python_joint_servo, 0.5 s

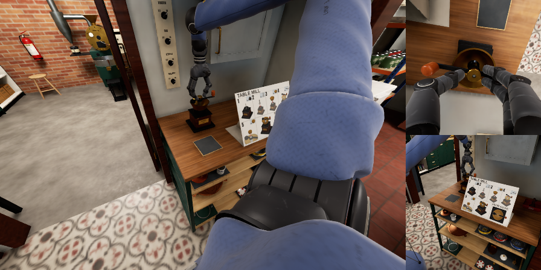R joints -22 130 12 100 -67 33 43, 676 -626 219, 0 1 -100, 24 97 1, 37, tips 0 -31 176, 15 29 178, -15 30 178. Torso joints 601. Base. Head -46 40. Camera 114 -69 576, 53 -55 -65, -72 -70 0
arm.servo_j([-0.392, 2.266, 0.217, 1.738, -1.176, 0.577, 0.748])
arm.gripper.move(0.037)
arm.move_thumb(0.000, -0.031, 0.176)
arm.move_index(0.015, 0.029, 0.178)
arm.move_middle(-0.015, 0.030, 0.178)
torso.move(0.601)
base.move(0.000, 0.000, 0.000)
head.move(-0.802, 0.697)

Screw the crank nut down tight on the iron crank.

arm.servo_j([-0.372, 2.349, 0.107, 1.746, -1.043, 0.633, -0.201])
arm.gripper.move(0.038)
arm.move_thumb(0.000, -0.030, 0.176)
